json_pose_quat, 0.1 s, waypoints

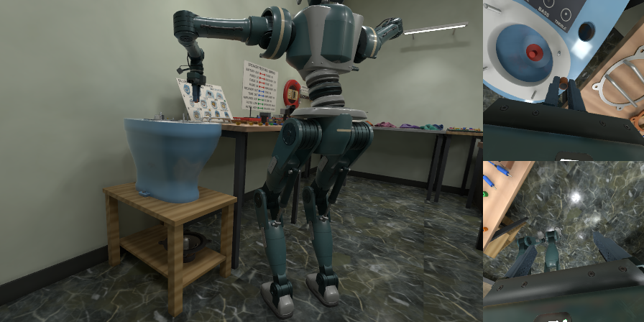R 348 -296 1025, 0 0 -100, 0 -100 0, 110. L 375 452 918, 0 -1 -100, 81 -58 0, 16. Base. Camera -878 643 846, 93 -33 -18, -33 -94 5
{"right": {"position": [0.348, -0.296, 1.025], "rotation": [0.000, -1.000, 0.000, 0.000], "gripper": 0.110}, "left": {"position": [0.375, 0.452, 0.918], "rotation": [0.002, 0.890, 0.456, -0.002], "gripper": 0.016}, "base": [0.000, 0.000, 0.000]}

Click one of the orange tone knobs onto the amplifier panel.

{"left": {"position": [0.399, 0.583, 0.902], "rotation": [0.001, 0.853, 0.521, 0.000], "gripper": 0.000}}
